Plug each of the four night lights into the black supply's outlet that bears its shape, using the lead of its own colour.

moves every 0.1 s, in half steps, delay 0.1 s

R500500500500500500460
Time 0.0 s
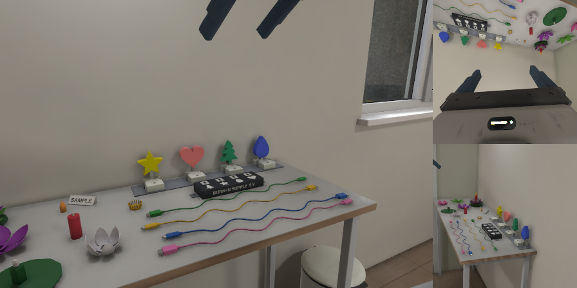C514 R504489355451563560428510431110e622436302

R494506507495506503460
R488514516486516505460
R481526528475528508460
R475534537466538512464
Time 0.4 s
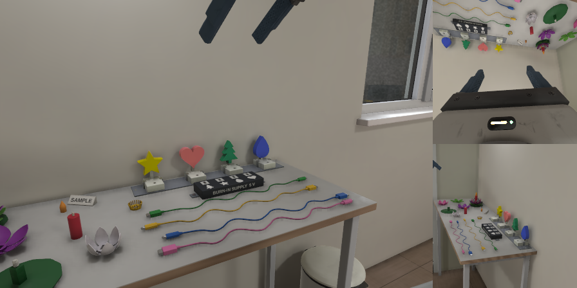C514 R502491357454565560423504436091e619435302

R472536539461544517500
R473536537460546519500
R477534536462546520500
R478530534464546520500
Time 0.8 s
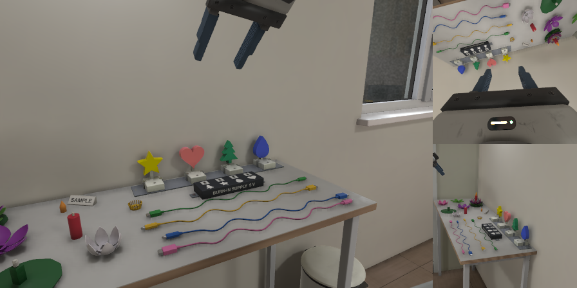C514 R497499365463576553408479466060e605432303

R478530532466546521500
R478530530466548521500
R478530530466548521500
R478528530466548523500
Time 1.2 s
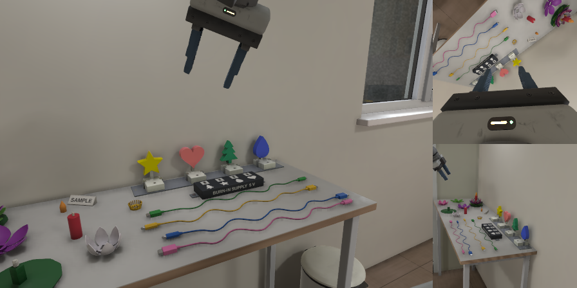C514 R492505371468583545408462505060e593431307

R481526528466548523500
R481526526466548521500
R480528524467548519500
R480528524467548519500
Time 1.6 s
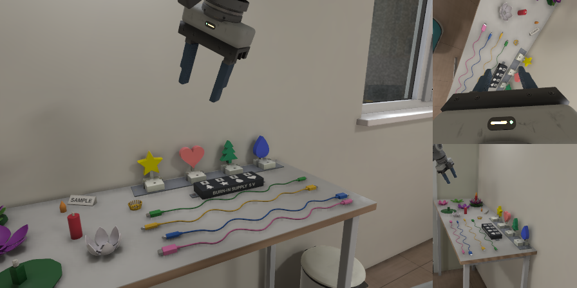C514 R488511377469588535423455546060e584431312

R482528522467548519500
R482526522467550519500
R480528522467550519500
R478528522467548519500
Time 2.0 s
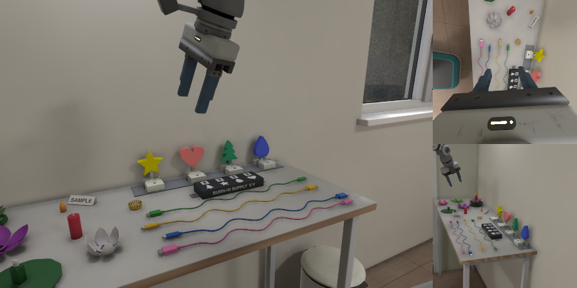C514 R484516382467591524452462579060e576433317

R479528518467548517500
R481528518466550514500
R480528516464550514500
R480530516464548514500
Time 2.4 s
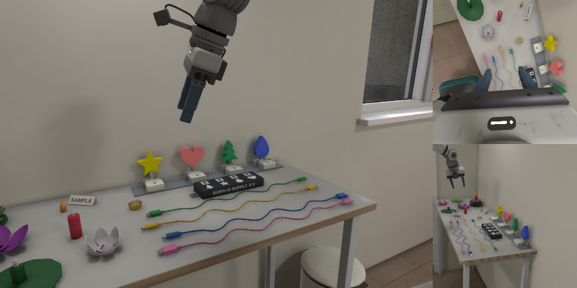C514 R480522386463592514488480597060e570435323

R481532512464548514500
R481532510464550514500
R480534506464548512500
R482536500463548510500
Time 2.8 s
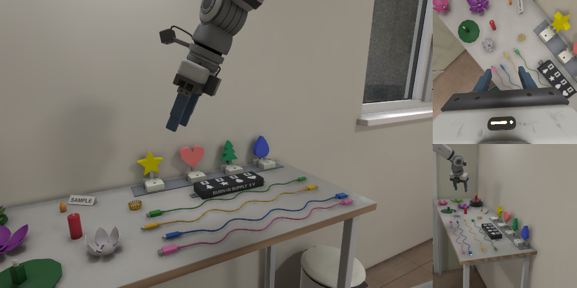C514 R476528388458591505519503598060e565437330

R483536494461548507500
R486534488459546507500
R490534481459546507500
R492532473458546504500
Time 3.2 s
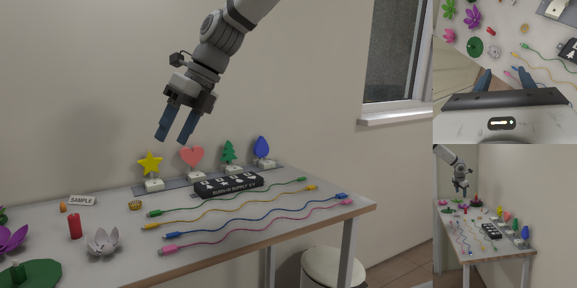C514 R472537387452588494553534578060e560440335

R495528468458546504500
R496526466458546502500
R497526468459546500500
R498526467457544500500
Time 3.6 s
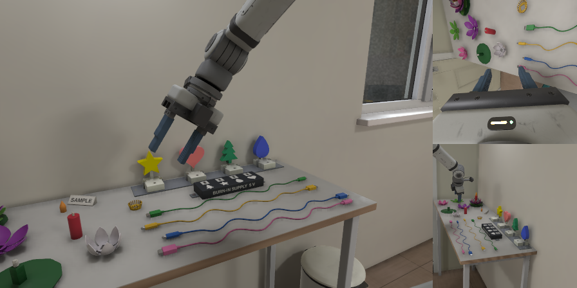C514 R471543380447584486573553543060e559441337

R499530469457544498500
R499530471457546498500
R498534473458546496500
R498534475456544494500
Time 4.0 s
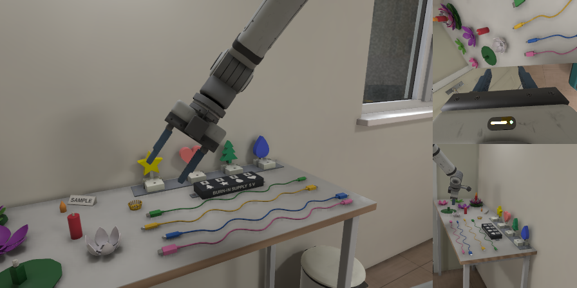C514 R471549374442579479581559499060e557442338

R499538477456544494500
R498542481457544492500
R497544487459544492500
R498546491459544490500
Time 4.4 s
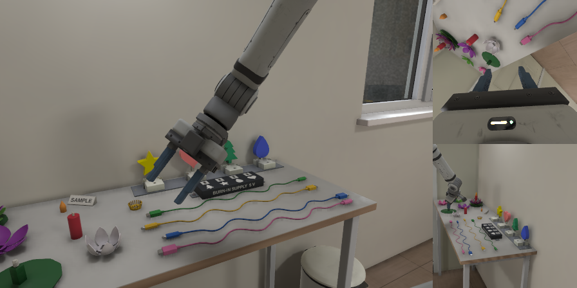C514 R471557369439575475576548456060e554445341

R499550494459546490500
R499552498458546488500
R498556500458546488500
R498558501460546488500
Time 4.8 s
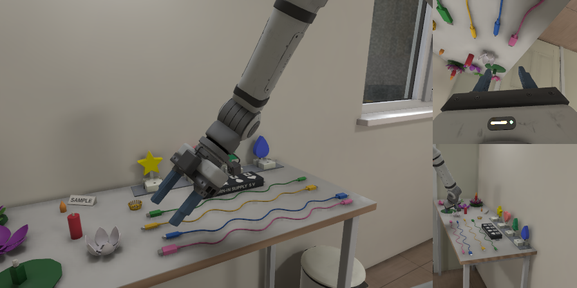C514 R470566368436572474562527426060e548449347

R500546500471534491500
R501522502487516495500
hold
R500498500
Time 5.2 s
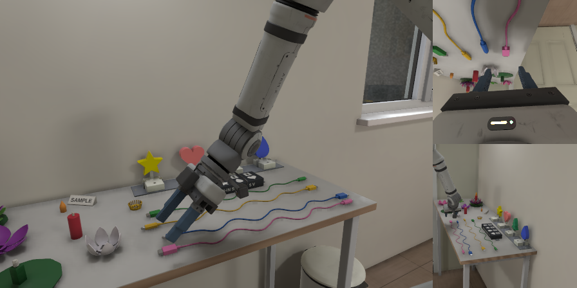C514 R470575368435571474543507410060e544454351

hold
R500508500496504499500
R500520500488512497500
R500520500486514497500
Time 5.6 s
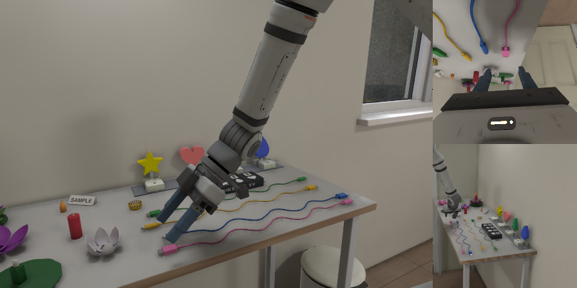C514 R470576369434571474541505409060e543454351

R500512500
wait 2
R500498500500500500472
R500502500
R502506499
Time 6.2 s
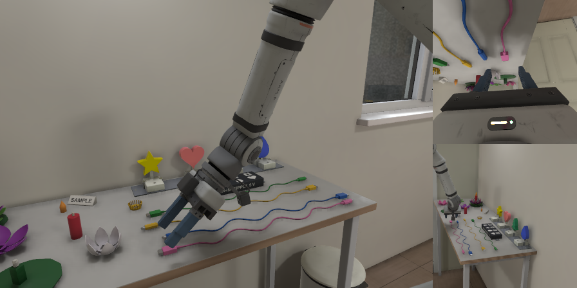C514 R470578369434570474536500407060e542456353

R504510499
R504512499500498498500
R504512499
R502512499502498500500
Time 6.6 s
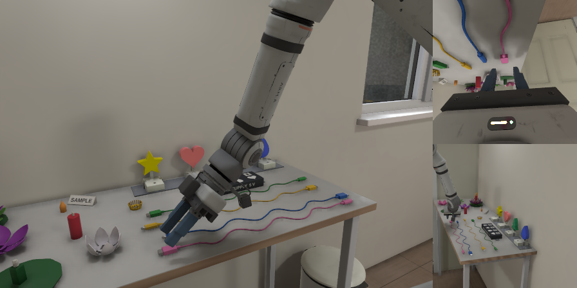C514 R471580368434570474536500407037e541457354

R504512499
R504512501
R502512500
R500510500
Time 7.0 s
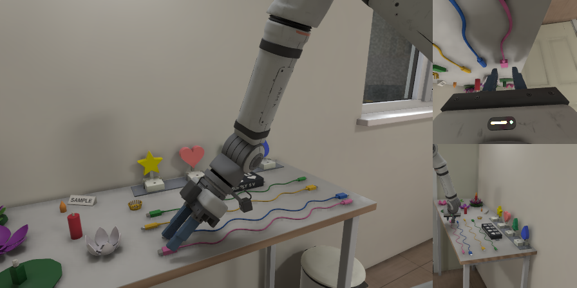C514 R471583368434571474537500407032e540459355

R500512500
R500512500
R500512500
R500510500
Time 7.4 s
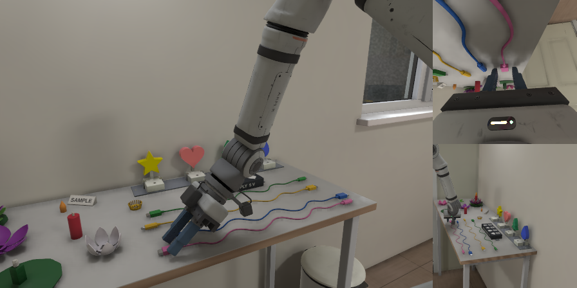C514 R472585368434571474537500407032e539460356

R500510500
R500500500
hold
hold
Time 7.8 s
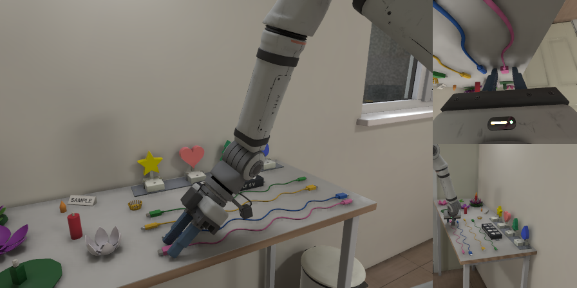C514 R472586368434570474537500407032e539461357

hold
hold
hold
R500500500500500500468
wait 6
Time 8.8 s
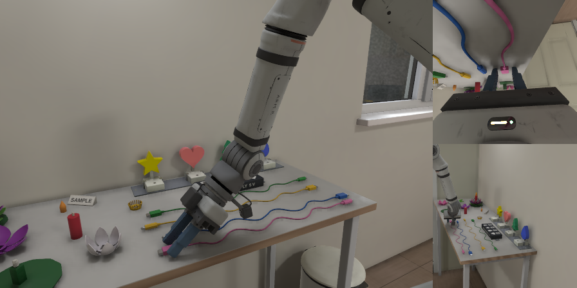C514 R472586368434571474537500407026e539461357

hold
hold
hold
R500472498510498500500
R500438500520498503500
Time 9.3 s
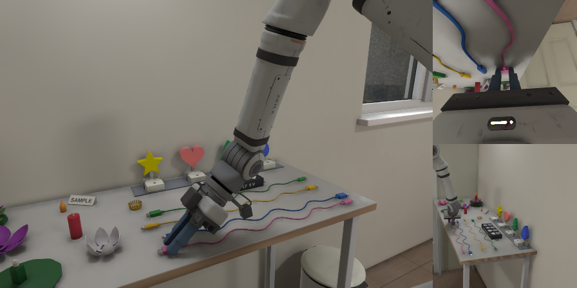C514 R472586368434571474537500407016e539461357

R506404508541498502500
R515394524556500497500
R529406552562504490500
R543430578562508482500
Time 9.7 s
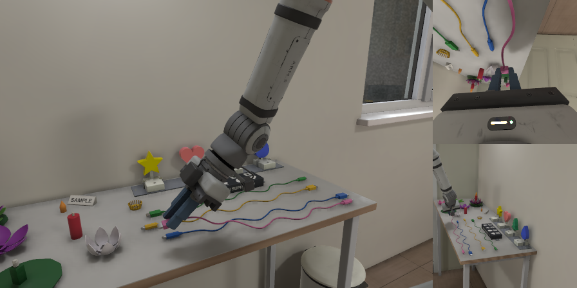C514 R473570371434575492539524411016e549447343

R550460598558512473500
R552476601554514466500
R542488582540514469500
R531494559525510473500
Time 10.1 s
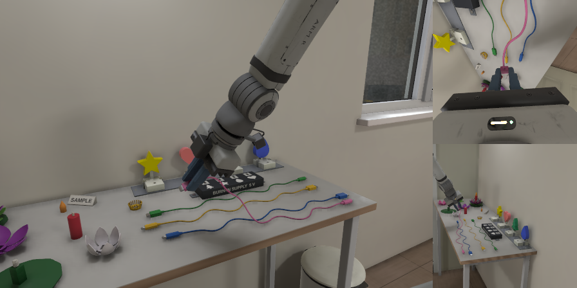C514 R482559389449581528540552425016e558440334

R524498545518508478500
R523498542516506477500
R529498552517508473500
R540500573520512461500
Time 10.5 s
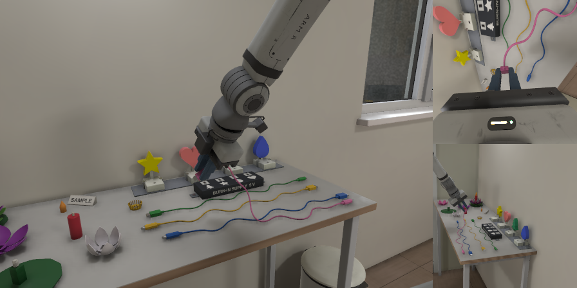C514 R488558398463583543545556430016e557441335

R552502593520516449500
R556502602518518443500
R559502605512522441500
R561504607504526441500
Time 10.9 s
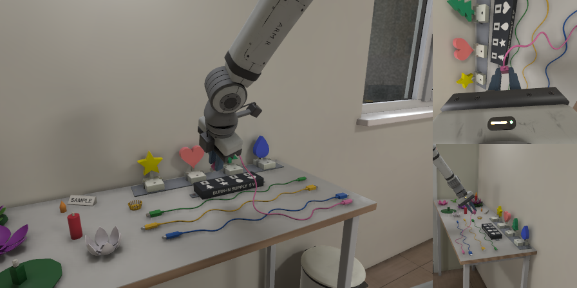C514 R498558417498583556556548433016e551446341

R562508610497530444500
R564510610491532451500
R565518608486532457500
R560532603481532467500
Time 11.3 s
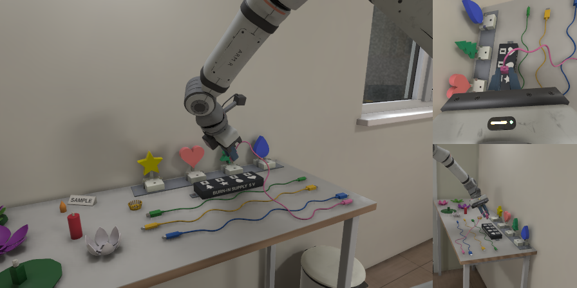C514 R511559439540576551556524421016e541460356

R548546583482528473500
R528552548486516482500
R511544515490506489500
R502524500
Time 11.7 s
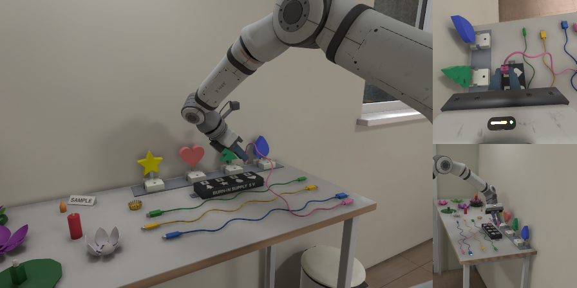C514 R520568455563571531542502409016e535481374

hold
hold
R500498498
R502504499
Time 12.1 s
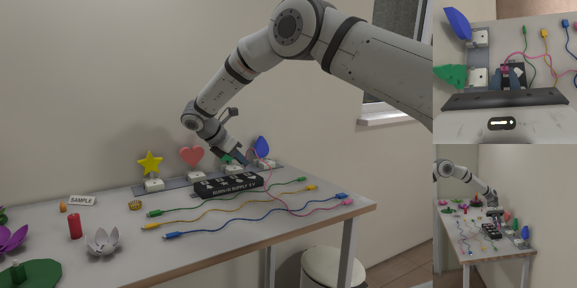C514 R520571456564571529542500409016e534484376

R507514498500502500500
R509522496
R505518495500502500500
R500512498
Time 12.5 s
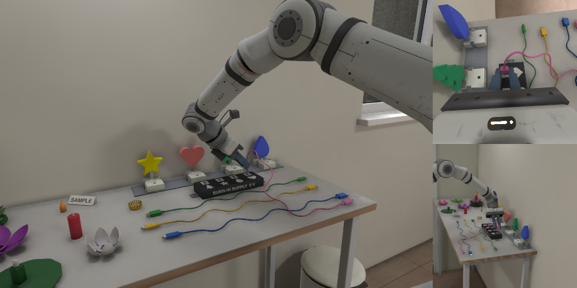C514 R522573455564571529541500409016e534485376

R500508500
R500510500
R500508500
R500508500
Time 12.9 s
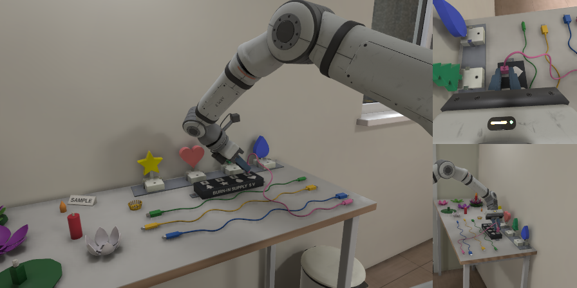C514 R522575455565571529541500409016e534486377

hold
hold
hold
hold
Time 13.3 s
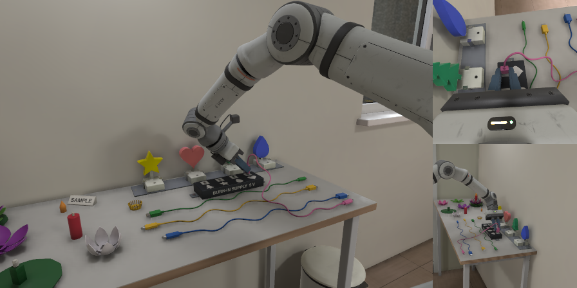C514 R522576455565570529541500409016e534486377

R500510498
R502512499
R502516499
R502518500
R502520500
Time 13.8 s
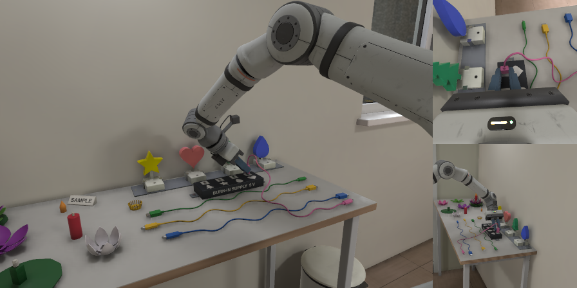C514 R522577455565570530541501409016e534486377

R502518500
R504522501
R504526501
hold
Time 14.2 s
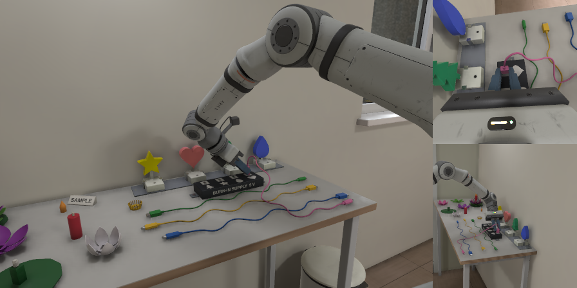C514 R522577455565570529541501409016e533488377

hold
R504516499
R502508499
R502500499
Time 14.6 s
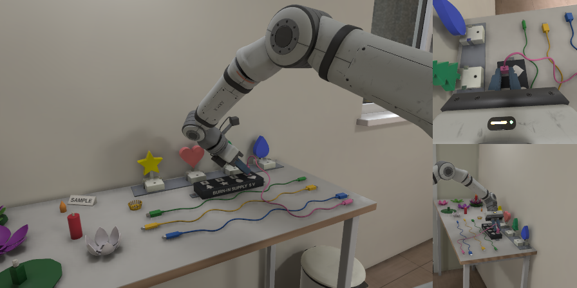C514 R522577455565570530541501409016e533488377

R502494499
hold
hold
hold
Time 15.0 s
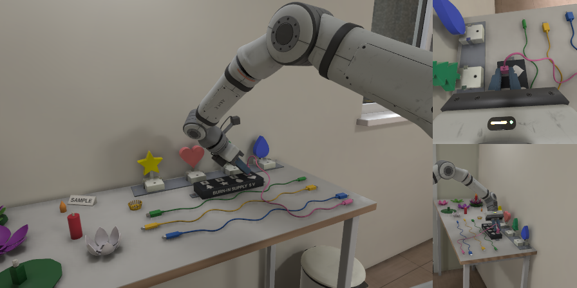C514 R522577455564571529541500409016e534486377

R500496498500500498528
hold
R500498498
R498498500
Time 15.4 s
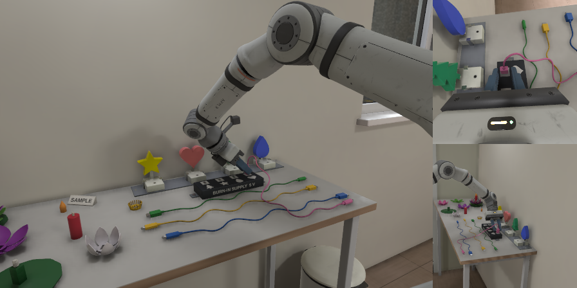C514 R522577455564571529541500409032e534486377

R483480494502498500500
R466456486507494506500
R459424482519488515500
R461406482533482526500
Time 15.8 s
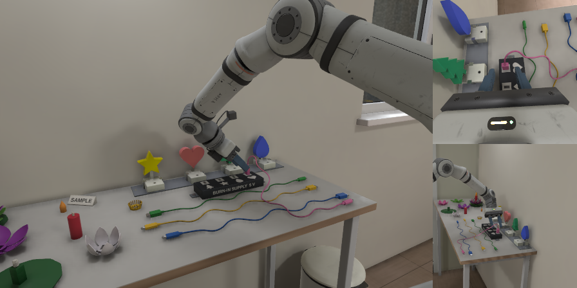C514 R517571453562571533544504410044e533484374

R453408472537476536500
R442430459533472541500
R430458448526470547500
R424478441518470552500
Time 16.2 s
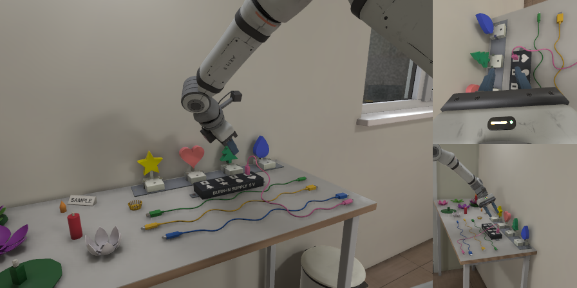C514 R507555447534572560553538424044e540462359

R424488439510472554500
R424494441501474556500
R425498443490476557500
R427500443485476556500
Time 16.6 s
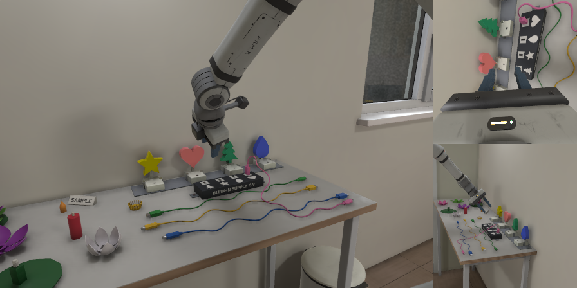C514 R491553434493574567547562437044e547451348

R429502444477478554500
R433502447472480549500
R450502461475486535500
R469506476480490522500
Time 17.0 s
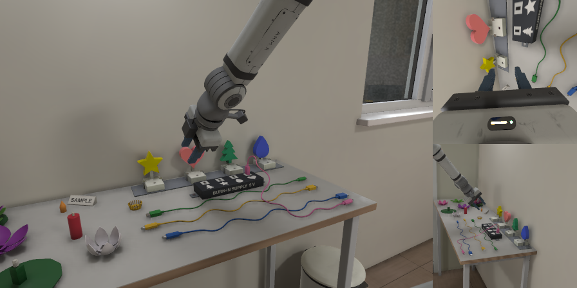C514 R477553422457575551533565432044e551447345

R479506483485494513500
R481506485485494511500
R479504485485494511500
R481504485485494511500
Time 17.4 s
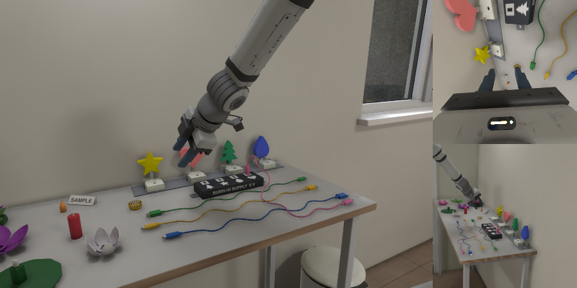C514 R472554418447575540530561426044e551448346

R472506479480492514500
R453514464467486519500
R443530453454482520500
R447552454447482514500
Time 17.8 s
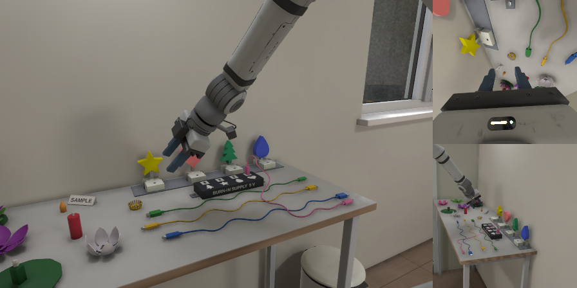C514 R464557412436574522529549418044e550450350

R459570465443484507500
R476590480442486501500
R492592490447490498500
R499576496460492497500
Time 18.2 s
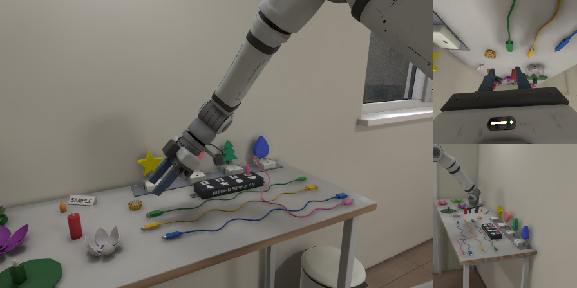C514 R457572406433573485537515408044e542463362

R500548498476496496500
R500522500490498498500
hold
hold
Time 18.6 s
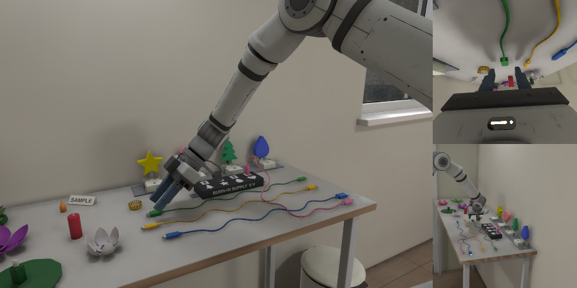C514 R457581406435571472539500408044e538475371

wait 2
R500500500500500500484
R499504498500498500500
R499508498500496500500
R497510497500494500500
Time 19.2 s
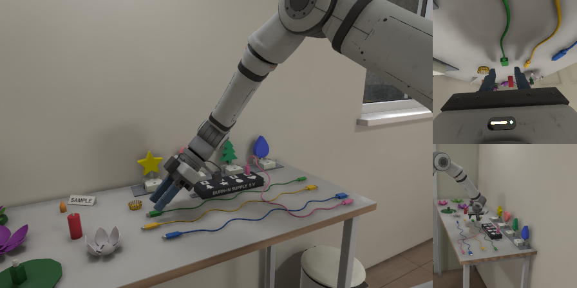C514 R457582406436571472540500408037e537475371

R499512498
R499512498
R500512500
R500512500
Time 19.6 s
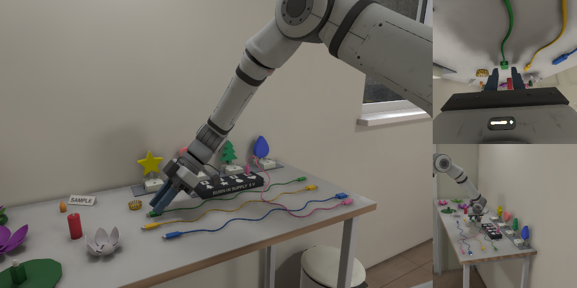C514 R456584405436571470542500409028e536477372

R500512500
R500510500
R500510500
R500512500
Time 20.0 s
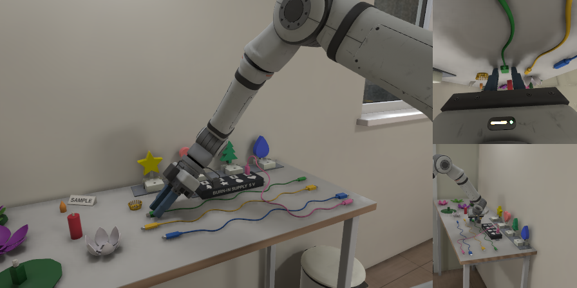C514 R456586405436571470542500409028e536479373

R500500500
hold
hold
hold
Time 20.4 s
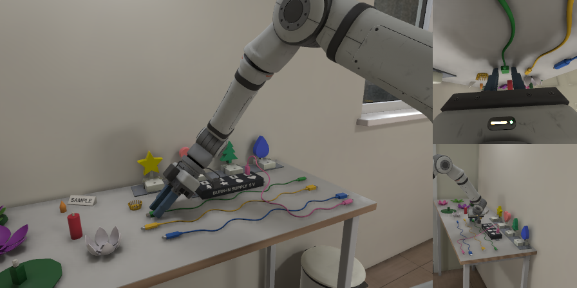C514 R456586406436571470542500409028e536479373

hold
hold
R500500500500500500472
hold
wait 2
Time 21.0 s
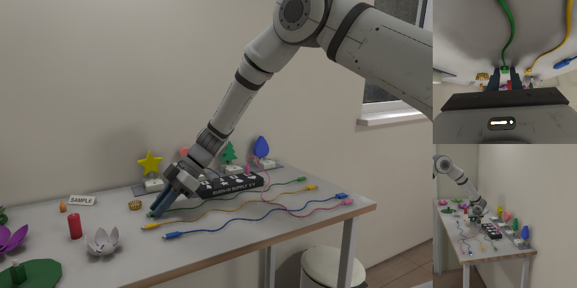C514 R456586405436571470542500409018e536479373

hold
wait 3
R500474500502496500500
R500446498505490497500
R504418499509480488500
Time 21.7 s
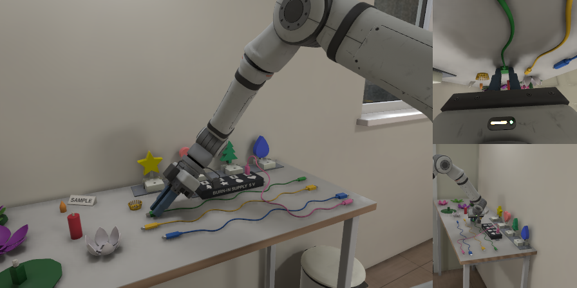C514 R456585406436571470543500410016e536478373

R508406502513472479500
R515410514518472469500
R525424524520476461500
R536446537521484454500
